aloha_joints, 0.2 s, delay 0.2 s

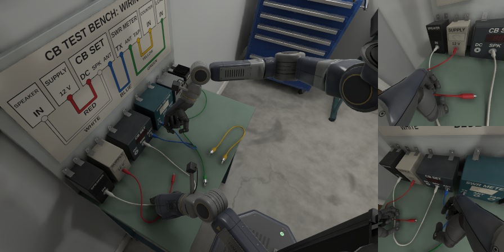R joints 44 61 -84 76 83 -63 41, 522 -98 950, -42 58 -70, 88 7 -47, 12, tips 18 28 106, 17 66 108, 7 44 74, -10 40 66, -21 39 60. L joints -6 -7 -18 101 -28 -58 79, 458 92 860, 29 -35 -89, -77 -64 0, 10, tips 17 -29 106, 17 -65 107, 7 -43 74, -10 -40 66, -22 -40 59. Torso joints 669. Base. Camera 270 278 1602, 29 -53 -80, -88 -47 -1
[-0.109, -0.114, -0.308, 1.764, -0.491, -1.008, 1.387, 0.11, 0.017, -0.029, 0.106, 0.017, -0.065, 0.107, 0.007, -0.043, 0.074, -0.010, -0.040, 0.066, -0.022, -0.040, 0.059, 0.767, 1.061, -1.467, 1.319, 1.443, -1.100, 0.716, 0.12, 0.018, 0.028, 0.106, 0.017, 0.066, 0.108, 0.007, 0.044, 0.074, -0.010, 0.040, 0.066, -0.021, 0.039, 0.060, 0.669, 0.000, 0.000, 0.000]

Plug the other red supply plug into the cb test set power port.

[-0.115, -0.085, -0.315, 1.868, -0.459, -1.130, 1.332, 0.11, 0.017, -0.029, 0.106, 0.017, -0.066, 0.108, 0.006, -0.044, 0.073, -0.010, -0.040, 0.066, -0.021, -0.039, 0.059, 0.767, 1.061, -1.467, 1.319, 1.443, -1.100, 0.715, 0.13, 0.018, 0.028, 0.106, 0.017, 0.066, 0.108, 0.007, 0.043, 0.073, -0.010, 0.040, 0.066, -0.021, 0.039, 0.060, 0.669, 0.000, 0.000, 0.000]
